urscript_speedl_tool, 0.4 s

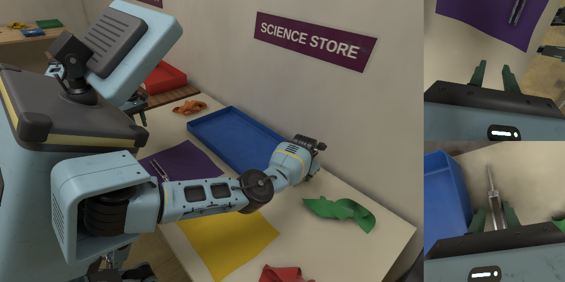R 389 699 679, 30 93 23, 62 0 -79, 38. L -300 593 857, 19 96 -19, -70 -1 -71, 36. Base. Camera 714, 1 62 79, 100 -2 0

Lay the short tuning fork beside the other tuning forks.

speedl(in_tool([0.000, 0.000, 0.000, 0.00, 0.00, 0.00]), a=5) # right
rq_move(187) # right
speedl(in_tool([0.000, 0.000, 0.000, 0.00, 0.00, 0.00]), a=5) # left
rq_move(173) # left
set_base([0.000, 0.000, 0.000])
